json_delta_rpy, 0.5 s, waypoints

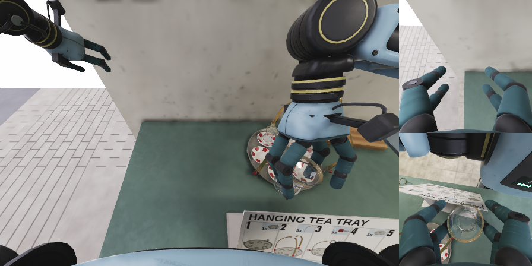R 221 -180 388, -57 -10 -82, -18 98 0, 68, tips 19 -42 131, 19 42 131, -19 27 133, -19 -27 133. L 580 327 409, 65 0 -76, 0 -100 0, 68, tips 18 42 131, 19 -42 131, -19 -40 131, -19 41 132. Base. Head 0 52. Camera 128 -1 637, 61 0 -79, 0 -100 0

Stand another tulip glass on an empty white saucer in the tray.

{"right": {"position": {"x": 0.5, "y": 1.8, "z": 0.4}, "thumb": {"thumb_x": 0.0, "thumb_y": -0.1, "thumb_z": 0.0}, "middle": {"middle_x": 0.0, "middle_y": -11.0, "middle_z": -2.2}, "ring": {"ring_x": 0.0, "ring_y": 11.5, "ring_z": -2.0}}, "left": {"position": {"x": 0.5, "y": 2.0, "z": -0.9}, "rotation": {"roll": -0.1, "pitch": 0.0, "yaw": 0.0}, "grip": 0.60, "thumb": {"thumb_x": 0.0, "thumb_y": 0.1, "thumb_z": 0.0}, "index": {"index_x": 0.0, "index_y": 0.1, "index_z": 0.3}, "middle": {"middle_x": 0.0, "middle_y": -0.8, "middle_z": 0.4}, "ring": {"ring_x": 0.0, "ring_y": -0.3, "ring_z": 0.0}}}
